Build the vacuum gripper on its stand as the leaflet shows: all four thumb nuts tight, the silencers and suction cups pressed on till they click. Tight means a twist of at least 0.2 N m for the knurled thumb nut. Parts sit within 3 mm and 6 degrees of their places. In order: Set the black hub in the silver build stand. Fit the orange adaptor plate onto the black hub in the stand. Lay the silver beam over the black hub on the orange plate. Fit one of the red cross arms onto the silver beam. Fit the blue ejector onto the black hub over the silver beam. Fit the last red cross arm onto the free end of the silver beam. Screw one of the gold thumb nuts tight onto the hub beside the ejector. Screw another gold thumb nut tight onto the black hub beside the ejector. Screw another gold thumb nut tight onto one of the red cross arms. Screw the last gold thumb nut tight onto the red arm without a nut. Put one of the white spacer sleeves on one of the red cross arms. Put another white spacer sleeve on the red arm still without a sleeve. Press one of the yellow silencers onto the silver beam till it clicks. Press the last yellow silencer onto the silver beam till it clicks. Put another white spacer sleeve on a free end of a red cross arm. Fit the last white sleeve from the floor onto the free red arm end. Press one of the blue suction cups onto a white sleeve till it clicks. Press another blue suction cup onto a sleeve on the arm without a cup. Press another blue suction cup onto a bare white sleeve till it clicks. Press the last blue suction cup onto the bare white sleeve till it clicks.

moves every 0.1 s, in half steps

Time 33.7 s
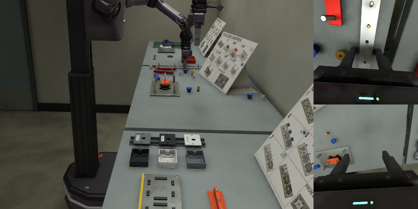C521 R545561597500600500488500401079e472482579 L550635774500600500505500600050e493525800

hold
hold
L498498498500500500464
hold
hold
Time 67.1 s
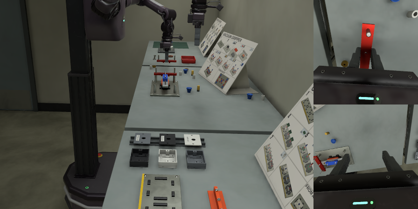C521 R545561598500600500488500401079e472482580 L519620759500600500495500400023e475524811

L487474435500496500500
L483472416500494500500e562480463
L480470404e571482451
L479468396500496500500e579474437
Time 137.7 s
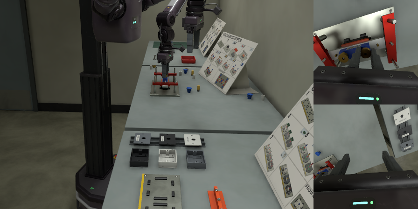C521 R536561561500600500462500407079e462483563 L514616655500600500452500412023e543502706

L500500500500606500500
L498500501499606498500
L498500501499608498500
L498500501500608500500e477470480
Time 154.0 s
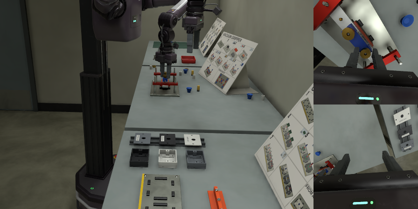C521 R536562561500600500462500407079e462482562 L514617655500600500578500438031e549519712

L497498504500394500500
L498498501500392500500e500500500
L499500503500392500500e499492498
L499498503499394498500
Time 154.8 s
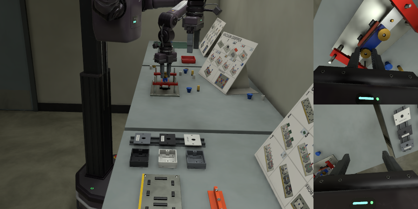C521 R536562561500600500462500407079e462482562 L514617655500600500583500555024e549522713

hold
L499498503500500500500
hold
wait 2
L498498501500516500500
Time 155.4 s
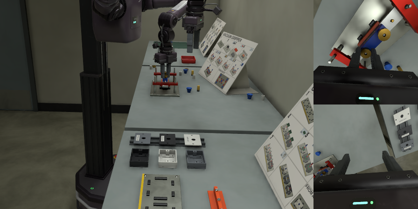C521 R536561561500600500462500407079e461482562 L514617655500600500583500555023e549521713

L498498501500538500500
L497498504500568500500
L497498504500594500500e496476491
L499498503500606500500
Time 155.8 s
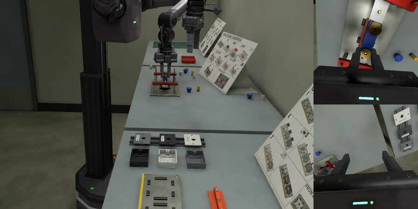C521 R536561561500600500462500407079e462482562 L514617655500600500600500509023e549518712

L499498503500608500500
L499498503500608500500e491468487
L499498503500608500500
L499498503499608498500
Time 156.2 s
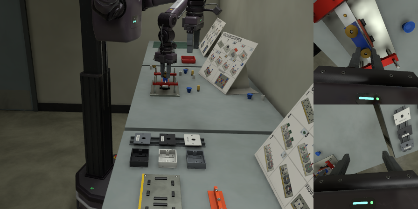C521 R536562561500600500462500407079e462482562 L514617655500600500574500433023e547512710

L499498503499606498500
L499498503500606500500e488470486
L499498503500608500500
L498498501499608498500
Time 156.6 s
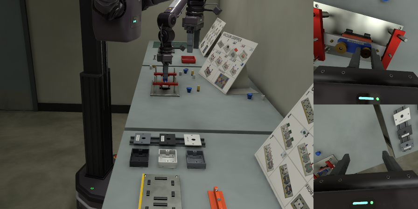C521 R536561561500600500462500407079e462482562 L514617655500600500501500400023e545505707

L498498501499608498500e485470483
L498498501500608500500
L498498501500608500500
L498498501499608498500e480468483
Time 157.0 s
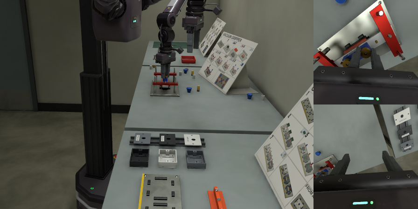C521 R536562561500600500462500407079e462482562 L514617655500600500427500432023e542499704

L498498501499608498500
L498498501500606500500
L498498501500608500500e478470482
L498498501500608500500
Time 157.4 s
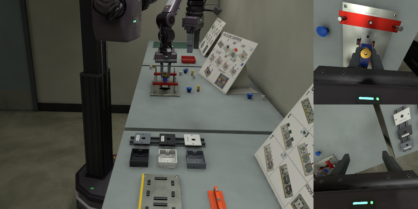C521 R536561561500600500462500407079e462482562 L514617655500600500400500507023e537492700

L498498501500608500500
L498498501500610500500e483484488
L498498501500610500500e489490492
L499498503500610500500e496496497
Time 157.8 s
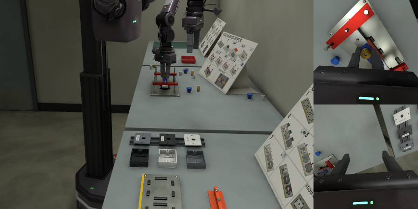C521 R536562560500600500462500407079e462482562 L513617655500600500438500578024e533488697

L502498504500602500500e499498498
L501498502499562498500
L501498502499522498500
L498498501500506500500
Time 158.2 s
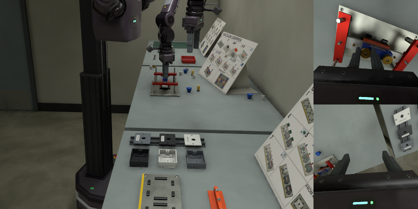C521 R536561561500600500462500407079e462482562 L514617655501600500480500598023e532487697

hold
L498498501500506500500
L498498501500524500500e504504503
L498498501500540500500e511510508
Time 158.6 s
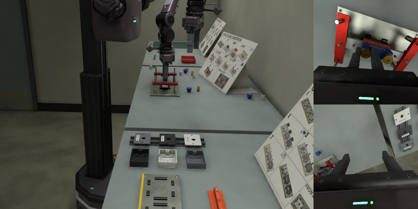C521 R536562561500600500462500407079e462482562 L514617655500600500488500599024e533488697

L498498501500530500500
hold
hold
L499498503498502501510
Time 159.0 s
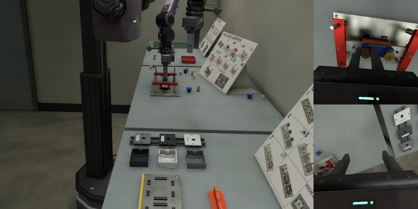C521 R536561561500600500462500407079e462482562 L514617655500600501500499600024e533489697

L499498503498502501507
hold
L499500503499500498500
L499498503
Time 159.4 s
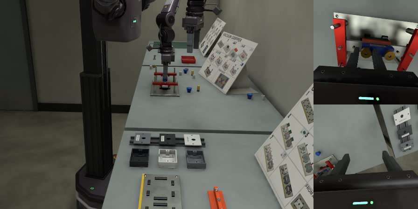C521 R536562561500600500462500407079e462482562 L514617655500600500501500600031e533488698

L497482504
L499466503
L505470506500496500500
L515482512500490500500
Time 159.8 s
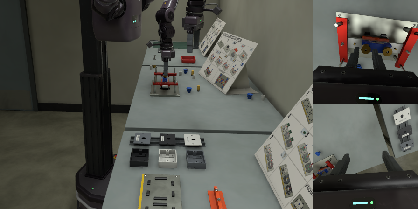C521 R536561561500600500462500407079e462482562 L514612655501600500499500600031e533485701

L532492520500480500500
L552494528500470500500
L561496532500466500500
L562498534500464500503
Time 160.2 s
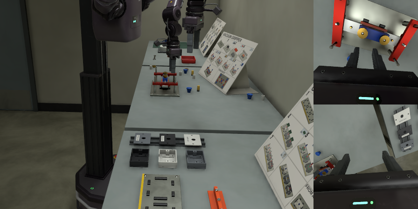C521 R536562561500600500462500407079e462482562 L525610660500600500479500598031e536484710

L562498534500462500500e529524557
L564500535500462500500e537540569
L565502537500464500500e535546570
L565502537500464500500e528544564
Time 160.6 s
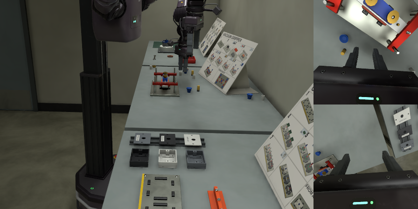C521 R536561561500600500462500407079e461482562 L539611667500600500452500588034e542491724

L567502536499464498500e520540557
L568502537499464498500e514538554
L568502537500466500500e511538548
L565504537500468500503e509540540
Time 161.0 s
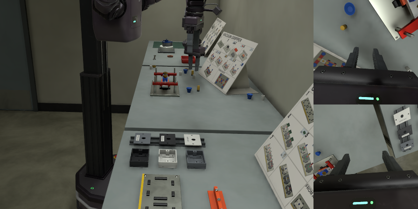C521 R536562561500600500462500407079e461482562 L555611675500600500430500571034e546500737

L553506529500476500500e506528526
L539506523500486500500
L518502513501494497500
L503500505501498497500
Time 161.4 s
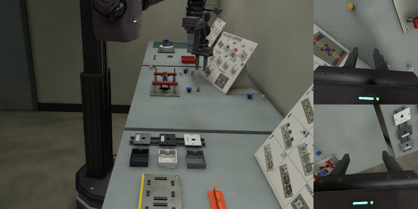C521 R537562561500600500462500407079e461482562 L564613680500600500422500562037e546503742

L498498501
hold
B500500501
B497497508
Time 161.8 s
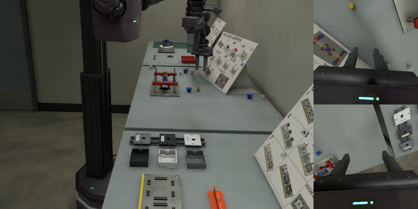C521 R536562561500600500462500407079e461482562 L564613680501600500421500562037e546503741

B493491520
B489485535
B485480547
B481476558
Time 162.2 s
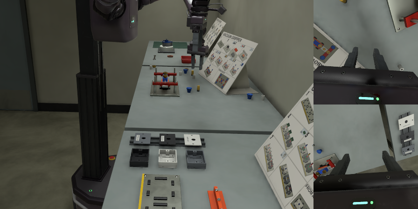C521 R542561566500600500472500404079e467482560 L557613688500600500416500554037e534503747

B479472565
B478470570
B478470571
B479471569
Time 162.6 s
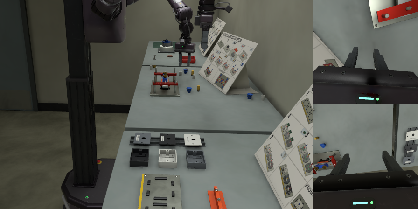C521 R551561579500600500493500400079e479482558 L540613701501600500406500535037e505503754

B480473564
B483476557
B486481546
B489487533
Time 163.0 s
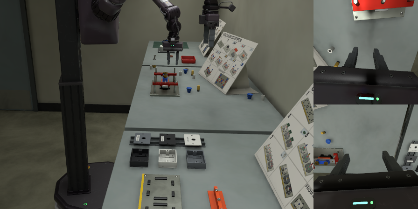C521 R557561591500600500510500401079e490482558 L525612710500600501402500518037e481503756

B493493519
hold
hold
hold
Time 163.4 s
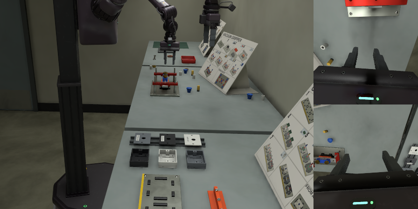C521 R557561594500600500514500401079e492482558 L522613711500600500401500515037e476503756

hold
hold
L507500514500492500500
L522504535500482500503e499520510
